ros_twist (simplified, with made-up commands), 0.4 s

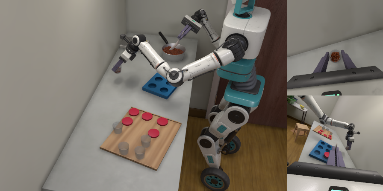R 414 -37 224, 18 95 -24, 91 -7 40, 3. L 695 293 112, 58 4 -81, 8 -100 1, 51. Base. Camera -87 1563 1091, 33 -70 -63, -90 -43 1

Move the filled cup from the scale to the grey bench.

right_twist: {linear: {x: 0.001, y: -0.003, z: 0.000}, angular: {x: 0.00, y: 0.00, z: 0.00}}
right_gripper: {position: 0.000}
left_twist: {linear: {x: 0.002, y: -0.005, z: 0.000}, angular: {x: 0.00, y: 0.00, z: 0.00}}
left_gripper: {position: 0.049}
cmd_vel: {linear: {x: 0.000, y: 0.000}, angular: {z: 0.124}}
